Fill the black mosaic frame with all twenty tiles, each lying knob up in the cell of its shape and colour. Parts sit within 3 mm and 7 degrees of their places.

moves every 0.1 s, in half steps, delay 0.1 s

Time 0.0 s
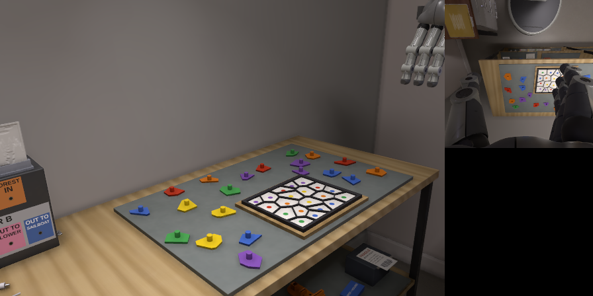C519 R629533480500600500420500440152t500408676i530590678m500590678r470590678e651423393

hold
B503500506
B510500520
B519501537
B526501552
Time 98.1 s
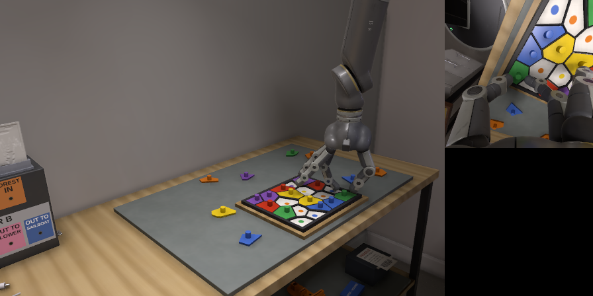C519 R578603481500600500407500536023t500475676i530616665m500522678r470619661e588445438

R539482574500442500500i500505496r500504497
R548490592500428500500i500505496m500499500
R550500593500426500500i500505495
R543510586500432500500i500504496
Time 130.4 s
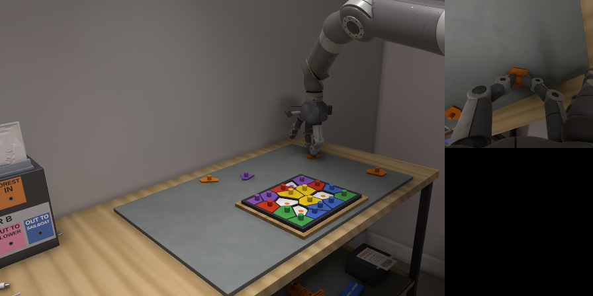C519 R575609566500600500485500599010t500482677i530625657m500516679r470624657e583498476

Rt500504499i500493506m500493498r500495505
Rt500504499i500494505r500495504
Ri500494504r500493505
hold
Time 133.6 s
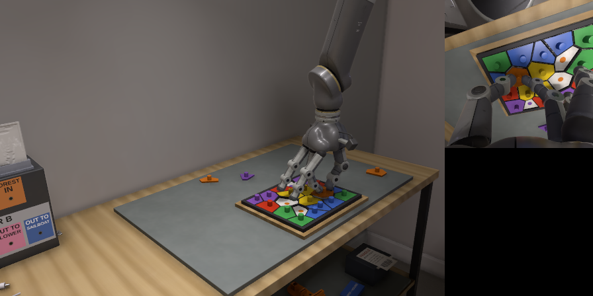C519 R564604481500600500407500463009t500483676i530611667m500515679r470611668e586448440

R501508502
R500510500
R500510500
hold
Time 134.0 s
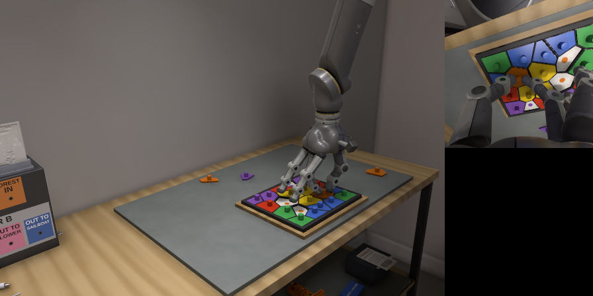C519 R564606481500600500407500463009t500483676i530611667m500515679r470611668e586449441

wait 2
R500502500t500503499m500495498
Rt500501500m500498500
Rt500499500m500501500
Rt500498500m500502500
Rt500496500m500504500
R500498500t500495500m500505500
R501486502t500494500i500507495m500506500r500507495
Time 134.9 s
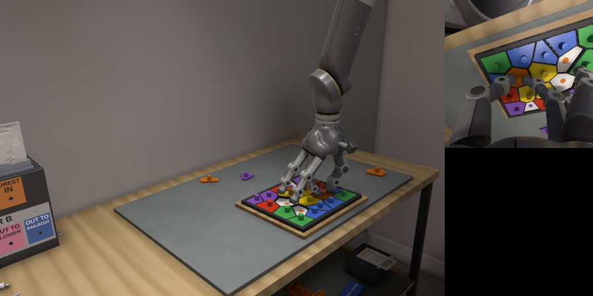C519 R564607481500600500407500463016t500479676i530611667m500518679r470611668e585449442

R507474505t500497500i500510493m500503500r500510493
R520472515t500499500i500510492r500510492
R538474531i500507494m500499500r500507494
R558480546t500501500
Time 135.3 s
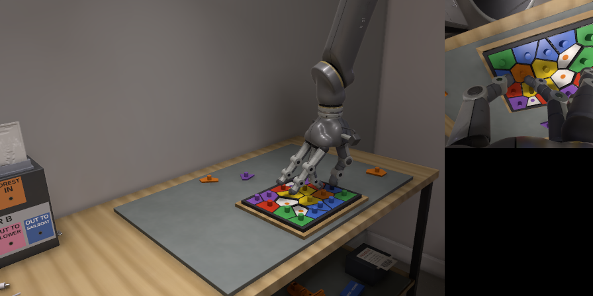C519 R567602483500600500407500463022t500476676i530621660m500521679r470620661e588446440

R572486557i500503498r500505496e539494525
R578492565500498500500e539500533
R582496567e541506539
R584498569
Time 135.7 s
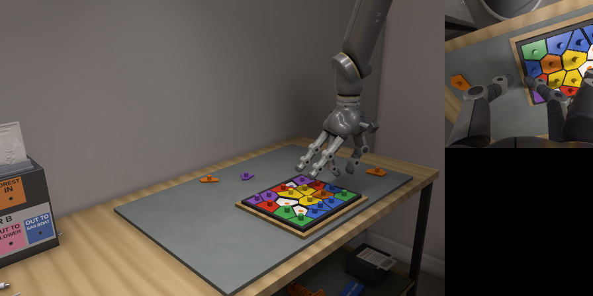C519 R585599498500600500407500462020t500477676i530625657m500521679r470624658e600445448

R584500569
R584502569
R584504566
R577508561502498499500
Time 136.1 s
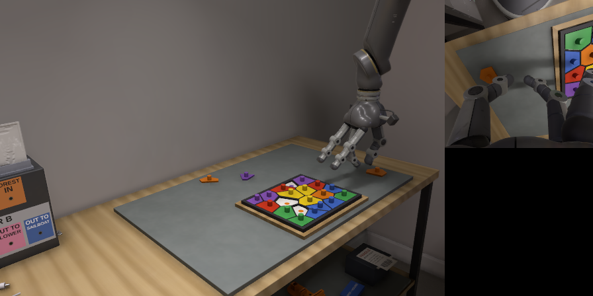C519 R604599513500600500407499462020t500477676i530624657m500521679r470625657e610449458

R567514554
R548518541
R533520528
R516512513
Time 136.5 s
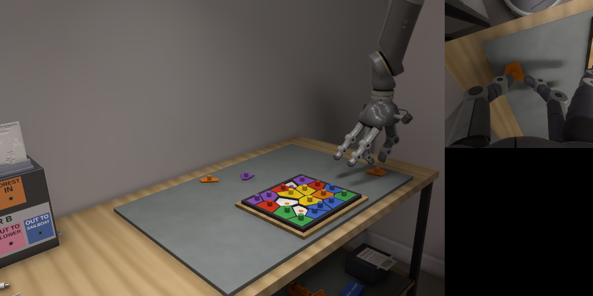C519 R616603523500600500408500461020t500477676i530624657m500521679r470625657e616453465

R504504502
hold
hold
R500512500
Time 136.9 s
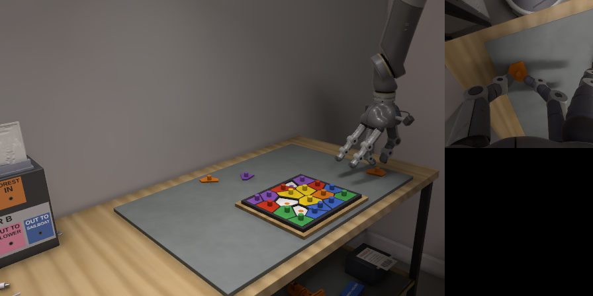C519 R616603523500600500408500461020t500477676i530624657m500521679r470625657e616454465

R500526500
R500528500
R500522500t500505500m500494500e494516512
R500514500e493510508
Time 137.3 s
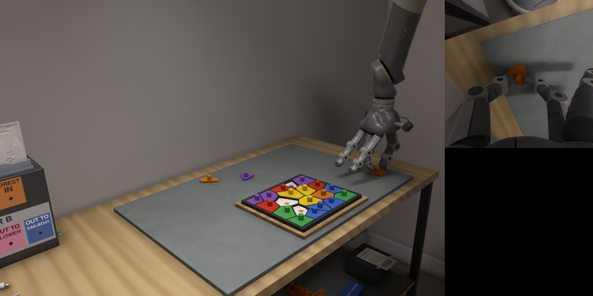C519 R616609523500600500408500461018t500478676i530624657m500519679r470625657e616457468

Rt500505500m500493500
R500502500t500505500m500493499
Rt500502499m500497498
Rt500503498i500497502m500495497r500497503
Ri500495504r500495504
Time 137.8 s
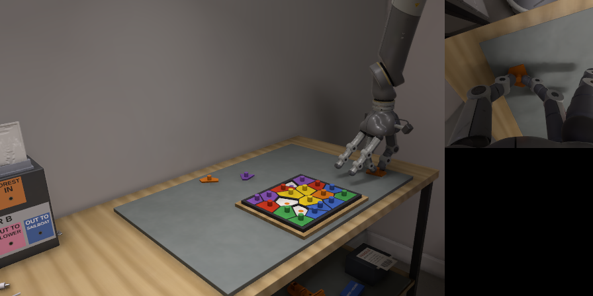C519 R616609523500600500408500461010t500482676i530624657m500515679r470624657e615458469

Ri500495504m500495498r500494505
Ri500492506r500495504
Ri500492506r500494505
hold
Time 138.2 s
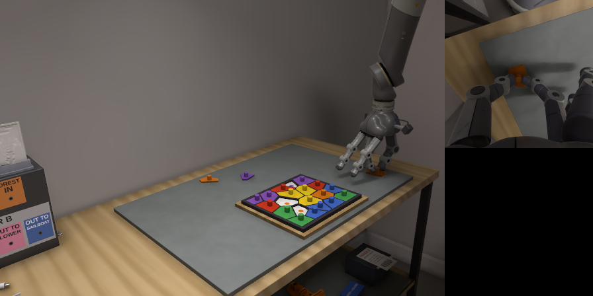C519 R616610523500600500408500462009t500482675i530618662m500515678r470619662e615458469

Ri500496503
R500498500r500499500
R500494500
R499480498500502500500
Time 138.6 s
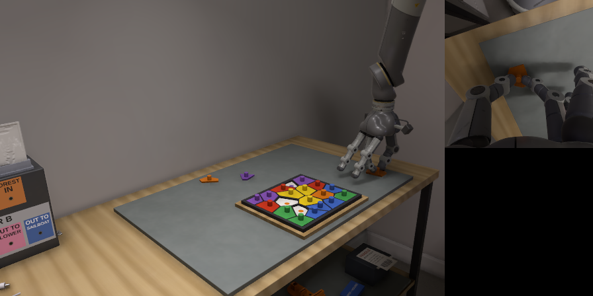C519 R616610523500600500408500461009t500482675i530611667m500515678r470614666e615458469

R495466497500506500500r500497502
R480460488500520500500
R464464478498536501500
R447472466498554501500
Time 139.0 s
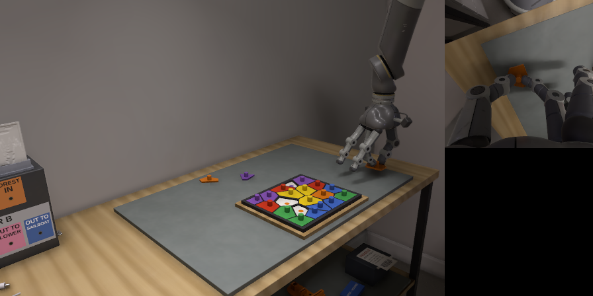C519 R613602521500600500404500472009t500482675i530611668m500515678r470611667e612452463

R433482459500568500500
R424490453499578498500
R419494450499582498500e419498450
R419498450500582500500e420500446
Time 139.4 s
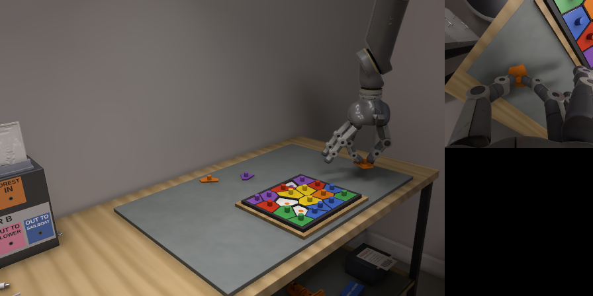C519 R600599513500600500402500518009t500482675i530611668m500515678r470611668e602450455

R420500449500582500500e426504447
R421500450498582501500e429508444
R421500450498582501500e431510440
R421500450500582500500e436514436
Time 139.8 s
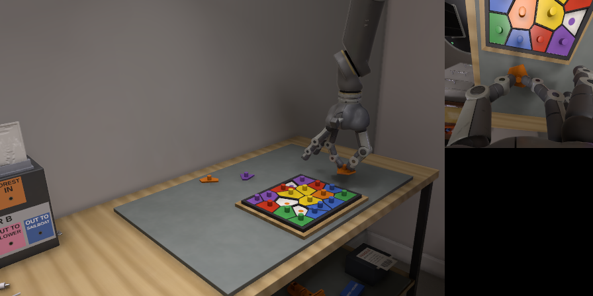C519 R580598501500600500438500578009t500482675i530611668m500515678r470611668e581451439

R420500452500582500500e438516432
R420500449498582501500
R420500452500582500500
R421500450500582500500
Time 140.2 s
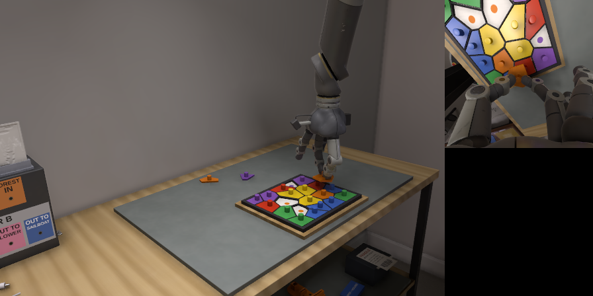C519 R563598490500600500497500600009t500482675i530611668m500515678r470611668e567455423

R421500450500582500500
R427502454498576501500
R433506459498568501500
R445512467500556500500e464538442
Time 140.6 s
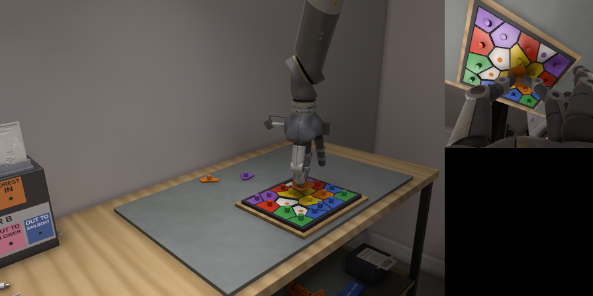C519 R548598481500600500548500587009t500482675i530611668m500515678r470611668e559460411

R460518476500542500500
R477524485500524500500
R491526495500512500500
R497516500
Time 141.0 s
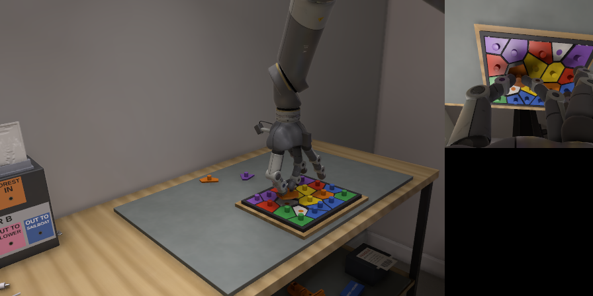C519 R538603475501600500575500566009t500482675i530611668m500515678r470611668e552469402

hold
R502500499
R502500499501500502500
hold
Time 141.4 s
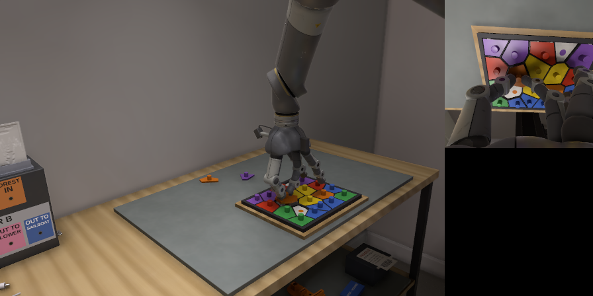C519 R538604474500600500576500565009t500482675i530611668m500515678r470611668e552469402

hold
R500504500
R500508500
R500510500500502500500
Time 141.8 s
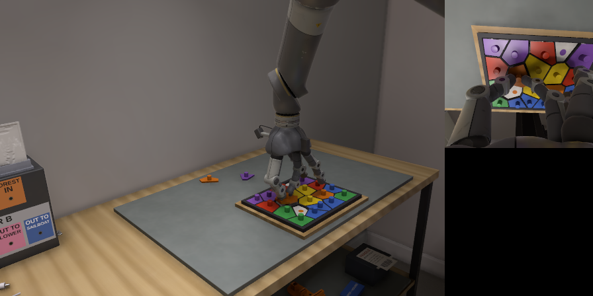C519 R538605474500600500576500565009t500482675i530611668m500515678r470611668e551470402

R500510500
R500506500
hold
hold
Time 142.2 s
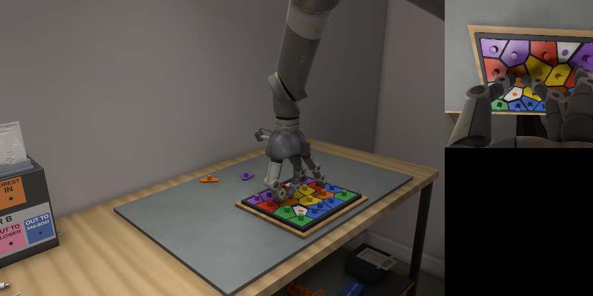C519 R538607474500600500576500564009t500482675i530611668m500515678r470611668e551471402

R500500500t500501500m500498500
R500502500t500501500m500499500
Rt500498500m500501500
Rt500497500m500503500
Rt500496500m500504500
R500498500
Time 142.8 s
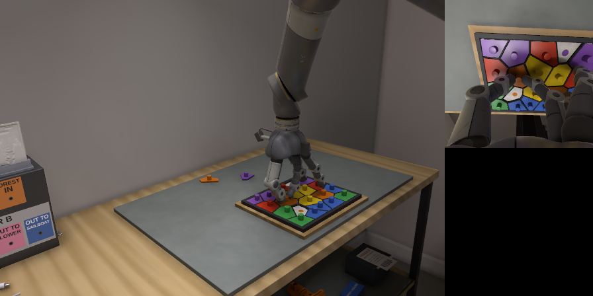C519 R538607474500600500576500564013t500480675i530611668m500516678r470611668e551471403

R500486503500498500500t500497500m500503500
R498474507500496500500i500503498m500503500r500503498
R490470523500488500500i500508494m500502500r500508494
R480472545500478500500i500510492m500501500r500511492
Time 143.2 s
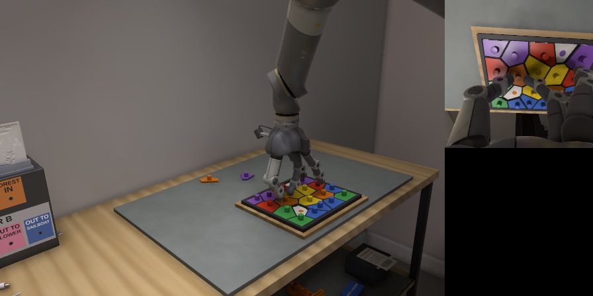C519 R537603476500600500575500567019t500477675i530612667m500520678r470612667e552469403

R469478566499468498500i500509493r500510492
R463486581499460498500i500506495r500506495
R458492591500454500500i500504497r500503497
R457496596501450502500i500502498r500502498
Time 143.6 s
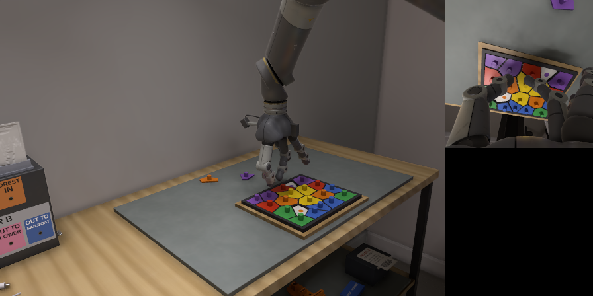C519 R530599491501600500554500584020t500477675i530623659m500521678r470623658e552472417

R455500598500450503500e501544581
R456504595500452503500
R458510588501456502500
R462514577501462502500i500503497
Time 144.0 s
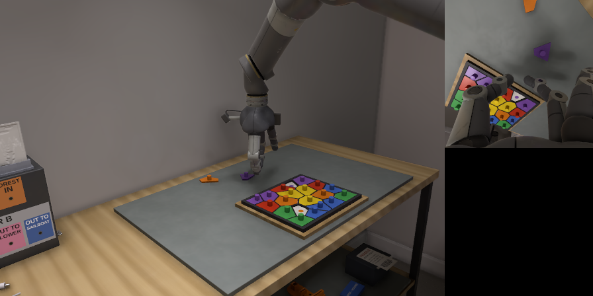C519 R521599510500600499523500597020t500477675i530621661m500521678r470624657e553480431

R472518558501470502500i500503497
R482520538501480502500
R491514518501490502500i500503497
Ri500503497
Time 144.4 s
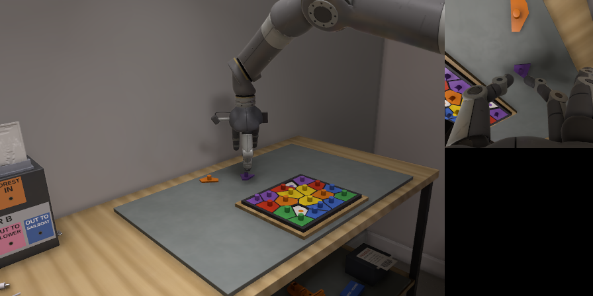C519 R515603523501600499500501600020t500477675i530619662m500521678r470624657e554491443

R499498498i500506495
Ri500507494
Ri500507493
Ri500503497
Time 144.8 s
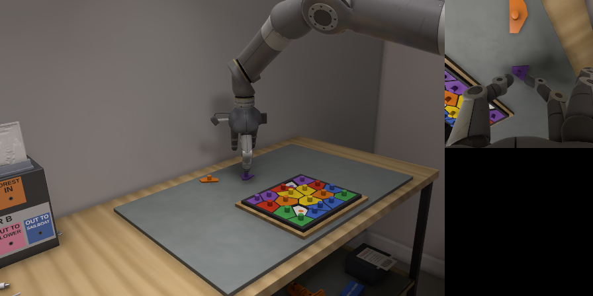C519 R515603524500600500499500600020t500477675i530623659m500521678r470624657e554492444

R500508500i500502498
R500520500i500503497
R500528500i500504496
R500526500
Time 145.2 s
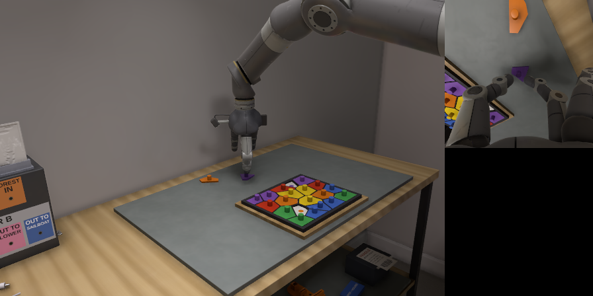C519 R515606524500600500499500600020t500477675i530622660m500521678r470624657e554494445

R500518500t500504501i500503497m500495500
R501510502
Rt500504500m500495500
Rt500505500m500495500
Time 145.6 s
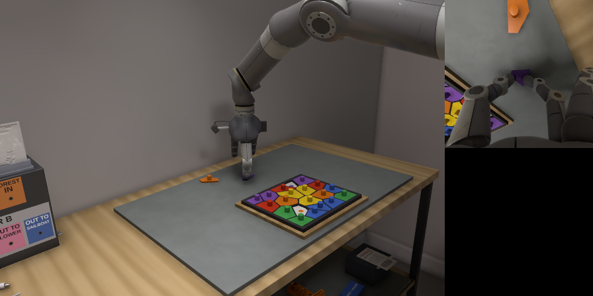C519 R515610524500600500499500600013t500480676i530621660m500517678r470624657e554495445

Rt500506500m500495500
R500500500t500501499m500498499
Rt500502498i500501499m500495497r500496504
Ri500499501r500494505
